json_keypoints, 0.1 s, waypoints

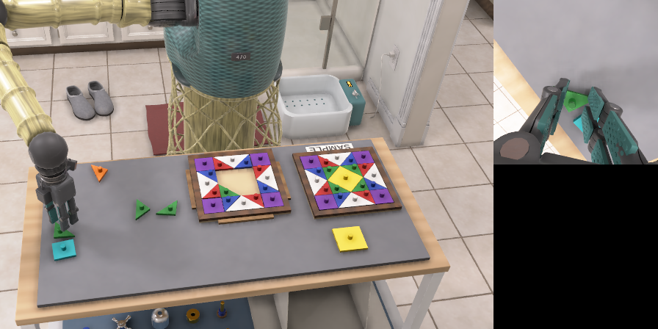R 673 -542 905, 0 0 -100, 74 68 0, 30. Base. Camera 1801 -341 2124, -71 17 -68, 18 98 6
{"arm": {"points": [673.1, -542.6, 1024.9, 654.7, -558.9, 904.8, 691.5, -525.1, 905.0]}, "base": [0.0, 0.0, 0.000]}

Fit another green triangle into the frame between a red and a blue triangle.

{"arm": {"points": [673.2, -543.2, 1010.9, 657.0, -558.0, 890.9, 689.6, -527.5, 891.0]}, "base": [0.8, 0.0, 0.000]}
